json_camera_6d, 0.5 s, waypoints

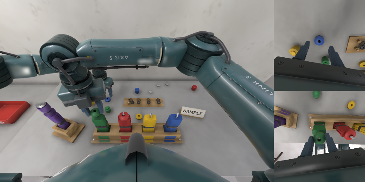R -149 71 350, 0 71 70, 97 -18 18, 34. L -189 18 605, 0 71 71, 97 18 -18, 56. Base. Head 0 45. Camera 500, 0 -71 -71
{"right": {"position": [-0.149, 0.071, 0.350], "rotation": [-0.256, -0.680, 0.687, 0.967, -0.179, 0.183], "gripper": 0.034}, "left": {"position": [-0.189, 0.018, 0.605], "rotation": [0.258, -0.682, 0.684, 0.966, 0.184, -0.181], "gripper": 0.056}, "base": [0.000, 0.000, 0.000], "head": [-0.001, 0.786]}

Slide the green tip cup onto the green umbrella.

{"right": {"position": [-0.149, 0.087, 0.368], "rotation": [-0.252, -0.681, 0.687, 0.968, -0.177, 0.180], "gripper": 0.000}, "left": {"position": [-0.189, 0.018, 0.605], "rotation": [0.265, -0.683, 0.681, 0.964, 0.188, -0.187], "gripper": 0.056}, "base": [0.000, 0.000, 0.000], "head": [-0.002, 0.786]}
